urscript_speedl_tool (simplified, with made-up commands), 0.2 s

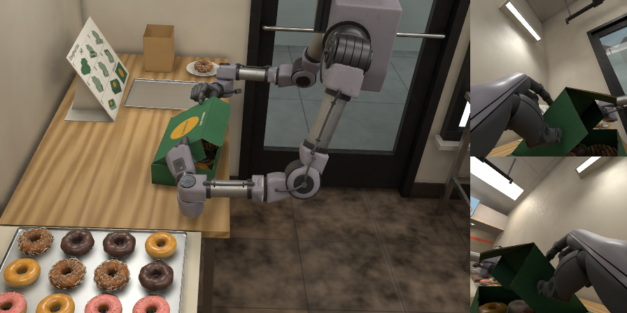R -66 934 1657, -18 33 -92, -49 -85 -21, 17, tips 15 24 124, 23 70 126, 5 43 70, -11 41 62, -27 38 56. L -97 934 1376, 4 33 94, 43 85 -32, 27, tips 15 -17 124, 23 -75 126, 5 -43 74, -11 -40 66, -27 -38 59. Base. Camera 1922, 3 57 82, 100 -5 0

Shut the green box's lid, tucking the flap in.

right: speedl(in_tool([0.027, -0.010, -0.017, 0.36, -0.04, 0.45]), a=5)
right: rq_move(213)
right: set_thumb([-0.001, 0.009, 0.000])
right: set_index([0.000, 0.006, -0.003])
right: set_middle([0.000, 0.000, -0.008])
right: set_ring([0.000, 0.000, 0.000])
right: set_little([0.000, 0.000, -0.007])
left: speedl(in_tool([0.029, 0.011, -0.012, -0.38, -0.05, -0.46]), a=5)
left: rq_move(177)
left: set_thumb([-0.001, 0.006, 0.000])
left: set_index([0.000, -0.005, -0.001])
left: set_middle([0.000, 0.000, 0.000])
left: set_ring([0.000, 0.000, 0.000])
left: set_little([0.000, 0.000, 0.000])
set_base([0.000, 0.000, 0.00])
